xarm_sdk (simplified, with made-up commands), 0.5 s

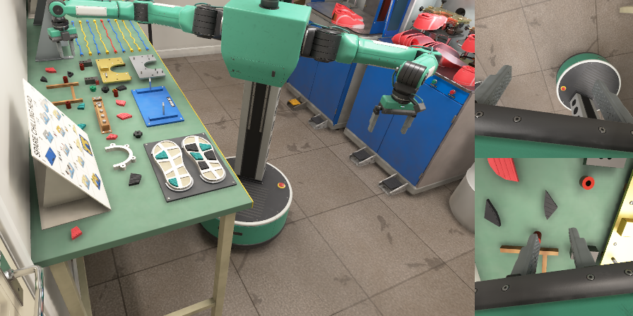R 167 -891 974, 0 1 -100, -82 57 0, 40. L 345 526 1054, 0 0 -100, 29 -96 0, 110. Base. Camera 1475 225 1700, -76 -15 -63, -27 96 9
right.set_servo_cartesian([167.5, -891.2, 974.4, 179.8, 0.7, -124.7])
right.set_gripper_position(310)
left.set_servo_cartesian([345.3, 525.7, 1054.0, -179.9, 0.1, 17.1])
left.set_gripper_position(850)
base.move(0.0, 0.0, 0.0)

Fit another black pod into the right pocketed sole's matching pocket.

right.set_servo_cartesian([162.8, -905.1, 908.1, 179.9, -0.1, -128.5])
left.set_servo_cartesian([345.4, 525.7, 1054.1, -179.9, 0.1, 17.1])
